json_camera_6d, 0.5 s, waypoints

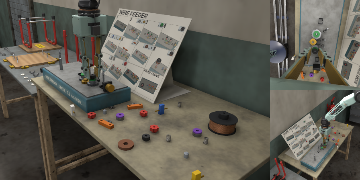R -187 -78 1125, -1 93 38, 83 -20 53, 34. Base. Camera 1308, 1 -92 -38
{"arm": {"position": [-0.187, -0.078, 1.125], "rotation": [-0.565, -0.320, 0.761, 0.825, -0.203, 0.527], "gripper": 0.034}, "base": [0.000, 0.000, 0.000]}

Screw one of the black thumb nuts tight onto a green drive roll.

{"arm": {"position": [-0.187, -0.078, 1.125], "rotation": [-0.988, -0.068, 0.138, 0.154, -0.374, 0.915], "gripper": 0.034}, "base": [0.000, 0.000, 0.000]}
